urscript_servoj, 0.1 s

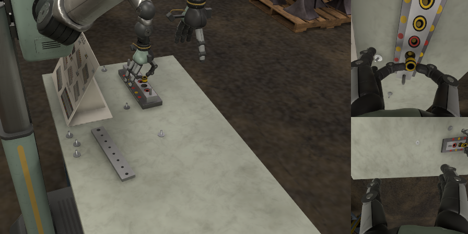R joints -36 138 48 111 -76 35 59, 486 -273 417, 0 0 -100, 0 100 0, 126, tips 0 -75 145, 23 74 147, 0 74 147, -23 74 147. L joints 87 24 -112 105 -68 -9 2, 451 90 97, 0 0 -100, 98 20 0, 19, tips 0 21 129, 23 -78 145, 0 -15 130, -23 -82 144. Torso joints 880. Base. Camera -77 -1306 1008, 36 71 -60, 91 -41 6
servoj([-0.6265, 2.4099, 0.8419, 1.9368, -1.3190, 0.6024, 1.0292]) # right
rq_move(0) # right
set_thumb([0.000, -0.075, 0.145]) # right
set_index([0.023, 0.074, 0.147]) # right
set_middle([0.000, 0.074, 0.147]) # right
set_ring([-0.023, 0.074, 0.147]) # right
servoj([1.5133, 0.4116, -1.9484, 1.8316, -1.1898, -0.1562, 0.0342]) # left
rq_move(217) # left
set_thumb([0.000, 0.021, 0.129]) # left
set_index([0.023, -0.078, 0.145]) # left
set_middle([0.000, -0.015, 0.130]) # left
set_ring([-0.023, -0.082, 0.144]) # left
set_torso([0.880])
set_base([0.000, 0.000, 0.0000])

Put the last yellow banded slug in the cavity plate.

servoj([-0.6270, 2.4107, 0.8420, 1.9367, -1.3190, 0.6022, 1.0297]) # right
servoj([1.4928, 0.4112, -1.9604, 1.8165, -1.1737, -0.1723, 0.0187]) # left
rq_move(247) # left
set_thumb([0.000, 0.018, 0.128]) # left
set_middle([0.000, -0.008, 0.127]) # left
set_ring([-0.023, -0.080, 0.145]) # left
set_base([0.000, 0.000, -0.0003])
